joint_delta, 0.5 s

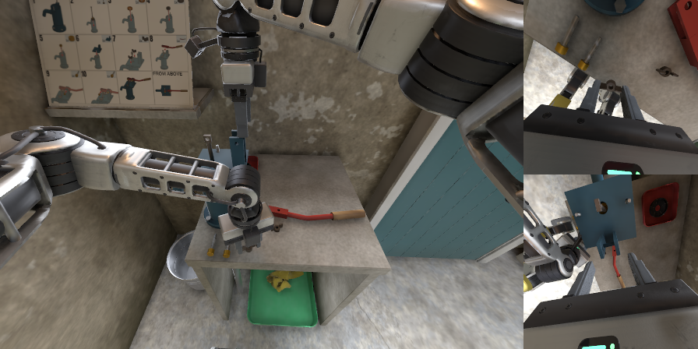R joints 110 -6 -90 51 107 -100 148, 491 60 315, 0 0 -100, 100 1 0, 60. L joints 83 25 -103 111 -102 77 -68, 355 49 52, 0 0 -100, 41 -91 0, 37. Torso joints 352. Base. Head 3 41. Camera 124 5 493, 75 4 -66, 5 -100 0

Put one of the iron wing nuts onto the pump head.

R503731506728502491500500 L613516600537649600498464 B500500500 E500499
